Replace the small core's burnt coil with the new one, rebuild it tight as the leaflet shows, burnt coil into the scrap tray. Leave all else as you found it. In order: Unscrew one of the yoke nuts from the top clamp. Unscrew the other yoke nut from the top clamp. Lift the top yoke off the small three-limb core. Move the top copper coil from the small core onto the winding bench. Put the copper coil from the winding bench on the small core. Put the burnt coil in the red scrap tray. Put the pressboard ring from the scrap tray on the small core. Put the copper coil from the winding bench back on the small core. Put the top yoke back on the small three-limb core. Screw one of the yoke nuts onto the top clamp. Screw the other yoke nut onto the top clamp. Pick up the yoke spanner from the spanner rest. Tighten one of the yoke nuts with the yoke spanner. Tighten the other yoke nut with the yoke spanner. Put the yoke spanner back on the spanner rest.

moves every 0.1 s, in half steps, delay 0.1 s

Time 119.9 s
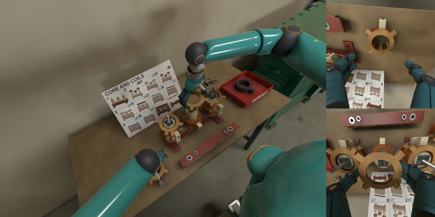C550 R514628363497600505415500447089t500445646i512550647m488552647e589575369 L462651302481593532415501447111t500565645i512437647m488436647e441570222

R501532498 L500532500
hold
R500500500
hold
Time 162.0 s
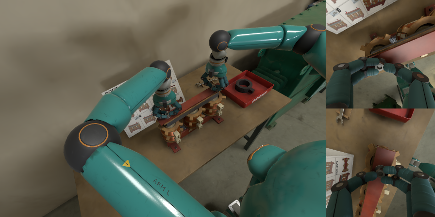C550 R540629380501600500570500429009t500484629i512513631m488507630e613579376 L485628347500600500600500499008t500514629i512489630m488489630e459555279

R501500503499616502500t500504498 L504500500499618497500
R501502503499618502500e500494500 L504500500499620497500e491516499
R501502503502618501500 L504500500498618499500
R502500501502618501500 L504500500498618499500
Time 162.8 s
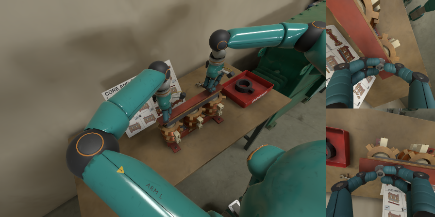C550 R540629381500600500420500440009t500484629i512513630m488507631e614577376 L484628346500600500486500401008t500514630i512490630m488489630e456562278

R503500499500618500500 L505500499499618497500e496512500
R504500498502618501500 L504500498498618499500
R504500498502618501500e505490499 L504500498498620499500
R504500498501618503500 L504500498498620499500
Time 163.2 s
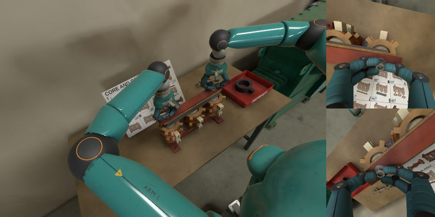C550 R541629381500600499401500512009t500484629i512513630m488507630e614576376 L484628346500600501422501438008t500515630i512490630m488490630e455565277

R502500497501618503500 L504500498498618499500e499510502
R502500497501618503500 L504500498498618499500
R500500496502618501500e498490499 L503500499498620499500
R499500497502618501500 L501500498497620498500e500508504
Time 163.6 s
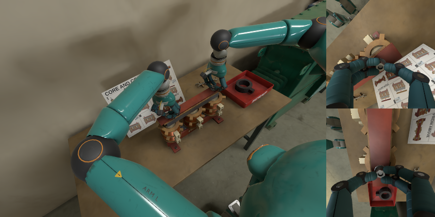C550 R541629381499600500455500589009t500485629i512513630m488507631e615574375 L484628346500600501405500530008t500515630i512490630m488490630e454568278

R499500497501618503500 L501500498498618499500
R499500497501618503500 L502500501498618499500
R499500497502618501500e497488498 L502500501498618499500e501510503
R497500498502610501500 L502500501498610499500
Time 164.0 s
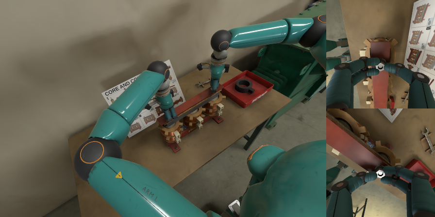C550 R541629380500600500539500592008t500485629i512513630m488507631e615573375 L484628347500600500462500593008t500515630i512490630m488490630e454570278

R498498499502570501500 L502498501498570499500t500495498
R498496499 L502496501500526500500
L500494500
R500496500 L500496500500500500500
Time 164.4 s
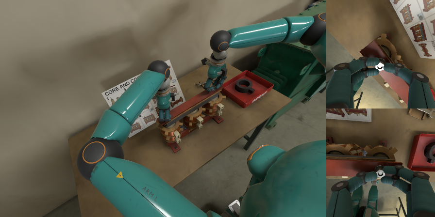C550 R541629380500600501580499560008t500485629i512513631m488507631e614571375 L484628347500600499514501599007t500514630i512489630m488490630e454572279

hold
L501496498
L500500500
Rt500503499m500497498
hold
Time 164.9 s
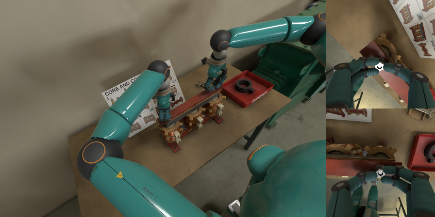C550 R541629380500600501580499560008t500485629i512513631m488507631e614571375 L484628347500600500514500599007t500514630i512489630m488489630e454572279

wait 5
Lt500497498
R500500500500496500500t500501499i500498499m500499499 L500498500500494500500t500499499i500502499m500502499
R500500500500486500500t500499500i500501500m500501500 L501496498500486500500t500501500i500499500m500499500
R500500500498464499500t500498500i500502500m500502500 L501496498500466500500t500502500i500498500m500498500
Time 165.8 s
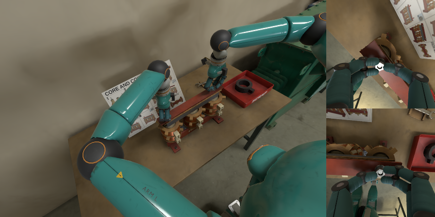C550 R541629380500600501578499562008t500485629i512513631m488507630e614571375 L484628347500600499511501599008t500514630i512489630m488489630e454572279

R500500500498442499500t500497500i500503500m500503500 L500496500502442501500t500503500i500497500m500497500
R500502500498418499500t500496500i500504500m500505500 L500496500502416501500t500504500i500496500m500496500
R500502500498400499500t500496500i500505500m500511500 L503498499501400503500t500505500i500493500m500493500e503486499
R500500500499390497500t500498500i500503500m500512500 L503502499501392503500t500503500i500493500
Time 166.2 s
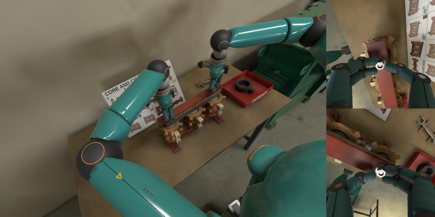C550 R541629380500600500540500592016t500481630i512516631m488511630e615572375 L484628347500600500463500593015t500518630i512486631m488486631e454571279

R499500502501388498500e500502500 L500502500502388501500i500496500m500496500
R500500500498388499500m500503500 L498500499502388501500
R500500500498388499500 L498498499502388501500e503486499
R500502500499388497500m500498500 L500502500502388501500
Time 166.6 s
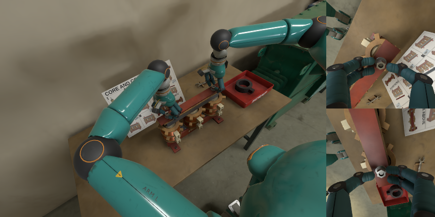C550 R541628380499600500460500592023t500480630i512519631m488521630e615574375 L484628347500600500407500537022t500520630i512481631m488481631e454569278

R500500500499390497500 L500500500502388501500
R500500500498390499500 L500500500502388501500e503488499
R499500502498388499500 L500500500502388501500
R499500502501388498500e500502500 L500500500502390501500
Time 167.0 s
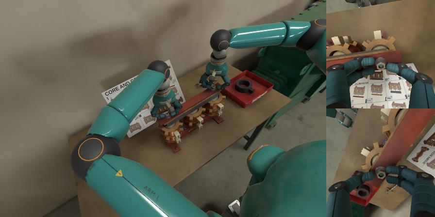C550 R541629380500600500409500542022t500480630i512519631m488519630e614576376 L484628347500600500406500466023t500520630i512481631m488481631e455566278

R500500500501388498500 L501500498499390502500
R500500500498388499500 L501500498502388501500e506482501
R500502500498390499500 L502500501502388501500
R500500500499390497500 L500500500502388501500
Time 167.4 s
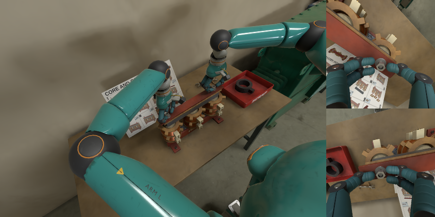C550 R541629380499600499412499453022t500480630i512519631m488519630e614577376 L485628347500600501471501404023t500520630i512481631m488481631e455564278

R500500500499388497500e496500500 L500500500502388501500e506486501
R497500501499388497500 L500500500502390501500
R499500502498388499500 L500498500501390503500
R500502500498388499500 L501502498501388503500e508484502
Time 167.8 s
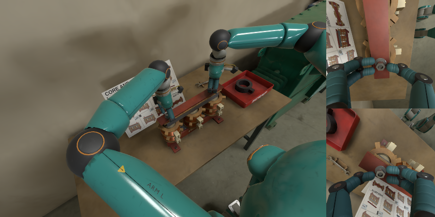C550 R541629380500600500475500403022t500480630i512519631m488519630e614578376 L485628347500600500550500413023t500520630i512481631m488481631e457561278

R500500500500390500500 L500500500502388501500
R500500500501390498500 L500498500502388501500
R500500500499388497500e498500499 L498500499502388501500e507482500
R500500500499388497500 L500500500502390501500
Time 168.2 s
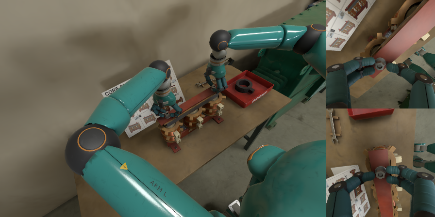C550 R541629380501600500553500415022t500480630i512519631m488519630e613580376 L485628346500600500598500478023t500520630i512481631m488481631e458558278

R500500500500396500500 L500500500501396503500
R500502500500434500500 L500502500501434503500
R499500502500476500500 L502500501502476501500
hold
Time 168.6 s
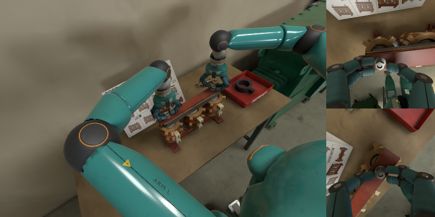C550 R541629380500600500592500461022t500480630i512519631m488519630e613580376 L485628347499600500593501537023t500520630i512481631m488481631e459555278

hold
R500500500500502500500t500504500i500496500m500496500 L498500499500502500500t500494500i500504500m500504500
R500500500500504500500t500505500i500495500m500495500 L500500500500504500500t500493500i500505500m500505500
R500500500500504500500i500495500 L500500500500506500500i500505500m500505500
R500500500500506500500t500504500i500495500m500495500 L500500500500506500500t500496500i500505500m500505500
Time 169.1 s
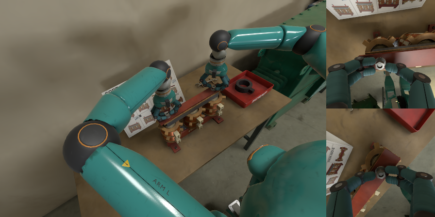C550 R541629380500600500591500460017t500483630i512516631m488516630e613580376 L485628346500600500593500536016t500516630i512483631m488483631e459555278

R500500500500508500500t500498500i500495500m500495500 L500500500500506500500t500502500i500505500m500505500
R501500498500508500500i500498500 L500500500498508499500i500503500m500505500
R501500498500510500500i500500499m500495500 L500500500498512499500t500499498i500501499m500501499
R500500500500516500500m500495500 L500500500500516500500t500495497i500502498m500501498
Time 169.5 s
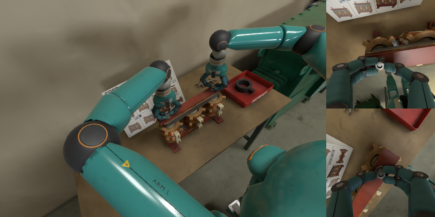C550 R541629380500600500590500456012t500483630i512512631m488512630e613580376 L485628346499600500595500532011t500515630i512487631m488488631e459556278

R499500502500532500500t500501500i500499500m500501500 L500500500500532500500t500493496i500503497m500502497e499498497
R499500502500552500500t500504499i500497499m500499499 L500500500500552500500t500496498i500503498m500502499
R499502502502582501500t500506497i500495498m500496497e500492500 L500498500498580499500t500496498i500504498m500503499
R500502500501606503500 L500498500499606497500
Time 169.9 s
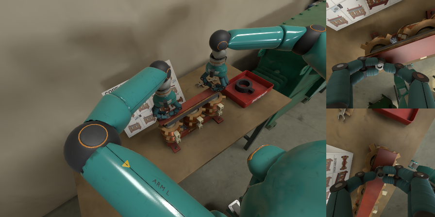C550 R541629380501600500576499435012t500483630i512512631m488511631e613580376 L485628346499600500600501508009t500514629i512487630m488488630e459556278

R500500500501618503500 L499498502499618497500t500496498e492514498
R500500500501620503500t500505498i500495498 L501498503498620499500t500495498i500505498m500503499
R500500500502620501500m500495497e501490498 L501498503498620499500m500504498
R500500500499622502500t500506498 L503500502499622497500t500494497i500505497
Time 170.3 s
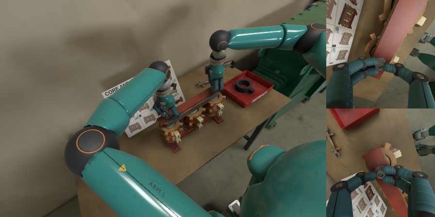C550 R541629380500600500504500400010t500484629i512511630m488510631e614579376 L485628346499600500574500432009t500514629i512488631m488489630e457559278

R500500500501622503500t500506497 L503500502499622497500i500506497m500505498e496514502
R500500500501620503500 L505500503498622499500
R500500500501620503500e500492500 L505500503498622499500
R500500500501622503500 L506500501497622498500
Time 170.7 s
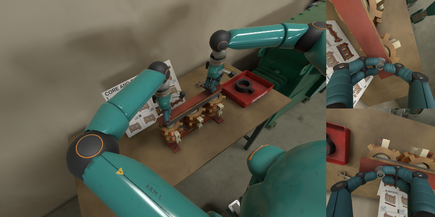C550 R541629380500600500425500434010t500484629i512511630m488510631e614578376 L484628346499600501494501400008t500514629i512489631m488489630e456563278

R500500500502622501500 L506500501497622498500e500510504
R500500500502620501500 L506500501497622498500
R500500500501620503500e501490498 L507500500499622497500
R500500500501620503500 L507500500499620497500
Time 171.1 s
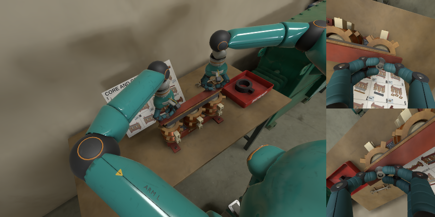C550 R541629380500600500401500517010t500484629i512511630m488510631e614577376 L484628347500600500418500443008t500514630i512489631m488489630e455566278

R500500500501622503500 L507500500497620498500e501508505
R500500500502622501500 L507500500497622498500
R500500500502620501500e497488498 L508500498498622499500
R500500500502620501500 L507500497498622499500
